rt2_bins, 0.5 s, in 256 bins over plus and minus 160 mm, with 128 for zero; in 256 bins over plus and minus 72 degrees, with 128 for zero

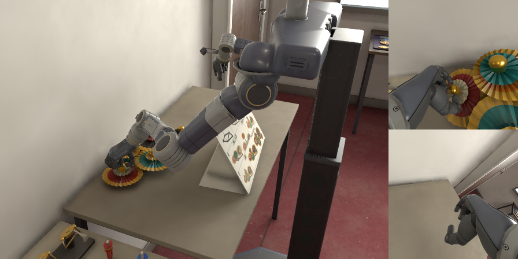R 438 -479 1000, -1 1 -100, 53 -85 -1, 22, tips 17 21 106, 17 73 107, 7 43 74, -10 40 66, -21 39 60. L 590 155 849, 0 -1 -100, -84 -54 1, 19, tips 17 -23 106, 17 -71 108, 6 -43 74, -10 -41 66, -21 -40 59. Base. Camera -148 1166 1735, 34 -79 -50, -92 -40 0

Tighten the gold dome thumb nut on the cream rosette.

0 128 128 128 128 128 128 196 128 128 128 128 128 128 128 128 128 128 128 128 128 128 128 127 127 128 129 128 211 204 128 128 128 128 128 128 128 128 128 128 129 128 128 128 129 128 128 128
